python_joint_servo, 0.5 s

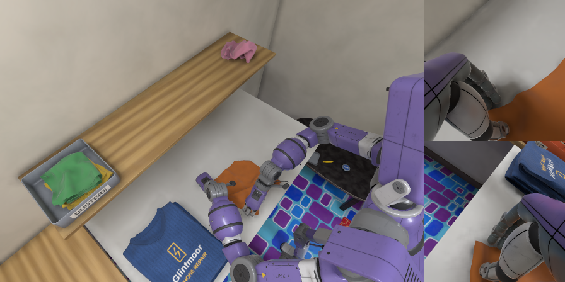R joints 82 24 -94 100 72 -43 -18, 356 89 800, -6 2 -100, -3 100 2, 28, tips 15 25 125, 21 68 126, 4 69 125, -12 69 122. L joints 62 32 -49 82 36 -53 24, 593 140 799, 0 -6 -100, -96 27 -2, 28, tips 15 -25 125, 21 -68 125, 4 -69 125, -12 -69 122. Torso joints 451. Base. Camera 305 451 1826, 36 -42 -83, -76 -65 0
right.servo_j([1.432, 0.413, -1.635, 1.739, 1.261, -0.753, -0.307])
right.gripper.move(0.028)
right.move_thumb(0.015, 0.025, 0.125)
right.move_index(0.021, 0.068, 0.126)
right.move_middle(0.004, 0.069, 0.125)
right.move_ring(-0.012, 0.069, 0.122)
left.servo_j([1.081, 0.554, -0.856, 1.431, 0.634, -0.927, 0.413])
left.gripper.move(0.028)
left.move_thumb(0.015, -0.025, 0.125)
left.move_index(0.021, -0.068, 0.125)
left.move_middle(0.004, -0.069, 0.125)
left.move_ring(-0.012, -0.069, 0.122)
torso.move(0.451)
base.move(0.000, 0.000, 0.000)

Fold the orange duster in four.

right.servo_j([1.419, 0.407, -1.639, 1.718, 1.262, -0.741, -0.325])
right.move_thumb(0.015, 0.024, 0.125)
right.move_index(0.021, 0.068, 0.125)
right.move_middle(0.004, 0.068, 0.125)
left.servo_j([1.076, 0.544, -0.858, 1.406, 0.632, -0.907, 0.404])
left.move_thumb(0.015, -0.026, 0.125)
